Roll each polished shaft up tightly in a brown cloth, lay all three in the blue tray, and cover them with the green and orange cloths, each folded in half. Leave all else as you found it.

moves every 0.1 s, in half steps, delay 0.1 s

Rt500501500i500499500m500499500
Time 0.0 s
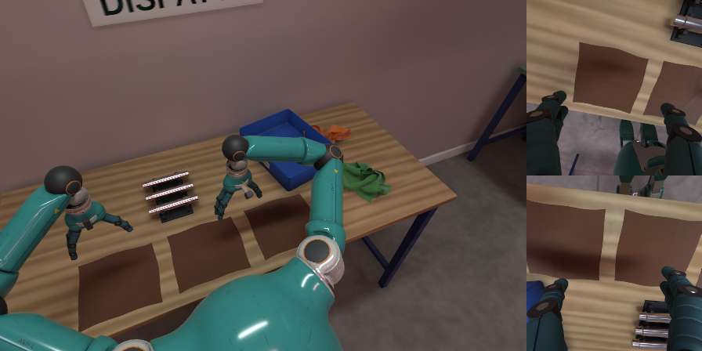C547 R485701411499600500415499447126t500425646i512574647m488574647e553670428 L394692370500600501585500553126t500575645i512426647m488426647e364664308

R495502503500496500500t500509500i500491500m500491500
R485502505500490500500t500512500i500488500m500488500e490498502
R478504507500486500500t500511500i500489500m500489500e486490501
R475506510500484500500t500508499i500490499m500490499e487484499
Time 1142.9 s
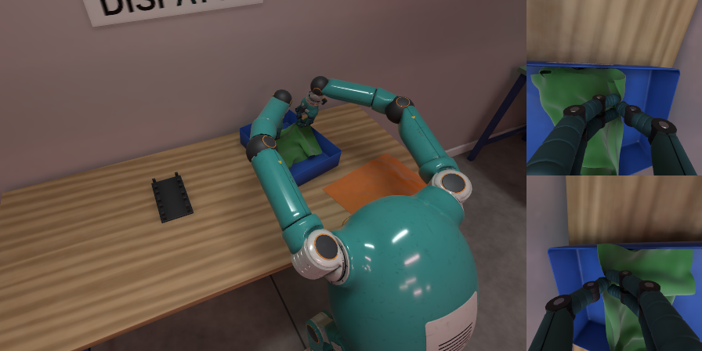C547 R546717538481594528553534422000t500484644i512497646m488497645e621664484 L509718512481594527447467578000t500510645i512498646m488498646e503659423

R488518516503500503500 L485518514503500503500
R488518516503500503500 L487518515503500503500
R491516516503500503500 L488518514503500503500
R490516515503500503500 L489516512503500503500
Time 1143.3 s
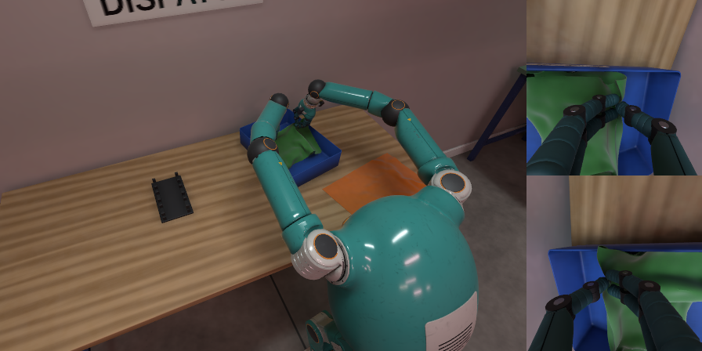C547 R543721541479593530552536423000t500484644i512497646m488497645e618667484 L506722515480593530447464577000t500510645i512498646m488498646e504662425

R491516513504500501500 L488514514503500503500
R492514512504500501500 L489514512503500503500
R492512512503500503500 L491514511503500503500
R494510510 L492512509504500501500
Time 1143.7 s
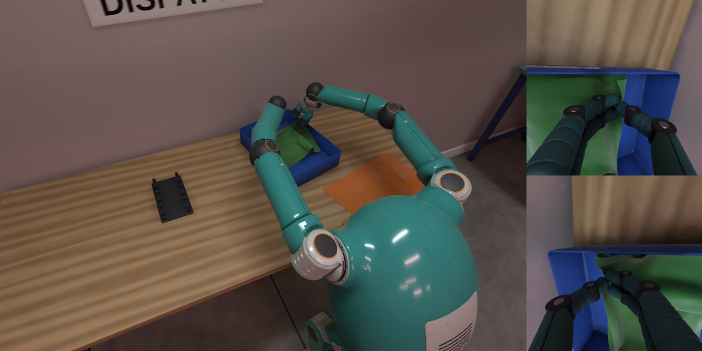C547 R542724544478592532552539424000t500484644i512497646m488497645e616670483 L504725518478592532448461576000t500510645i512498646m488498646e505665426

R492510509502500501500 L493510508
R493508508 L493508508502500501500
R496506505502500501500 L496506507
R499504504
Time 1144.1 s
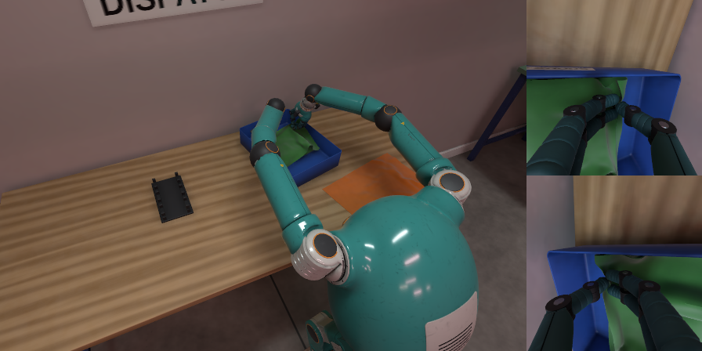C547 R540726546477592533552540424000t500484644i512497646m488497645e614672483 L502727520477592533449460576000t500510645i512498646m488498646e506666427

hold
hold
hold
hold
R500498500t500504499i500499499m500500499 Lt500495498i500502499m500502499
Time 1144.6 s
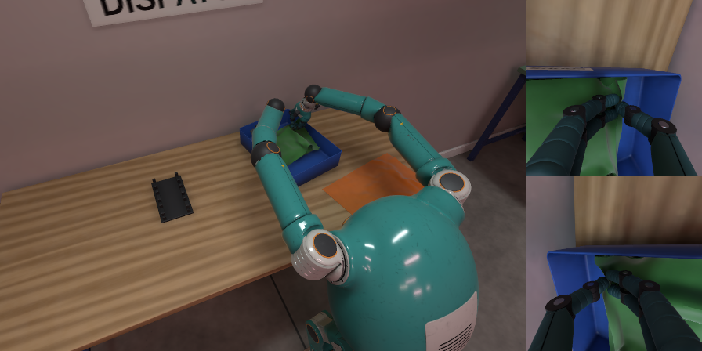C547 R540727546477591533551541424000t500484644i512497646m488497645e614672483 L502727520477591533449460576000t500510645i512498646m488498646e506667427

R500496500t500498500i500511501m500511502 L499498502t500504500i500491501m500492501
R499496502t500491501i500524501m500524502 L499496502t500513501i500480501m500480501
R499496502t500489502i500524501m500525502 L499496502t500517501i500477501m500477501
R499496502t500491501i500521500m500520500e494492498
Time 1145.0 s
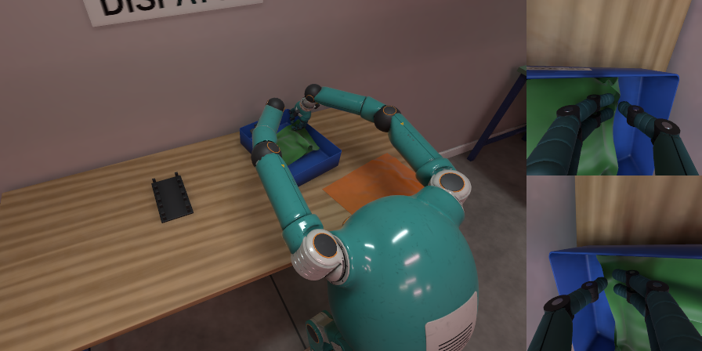C547 R540726547477591533551541424014t500480645i512510646m488511646e614672483 L502727520477591533449460576012t500517645i512488646m488488647e506667427

R499496502m500511500 L499498502
R499496502i500506500 L500496503t500502500
R499496502 L500496503
R497496503 L499496502
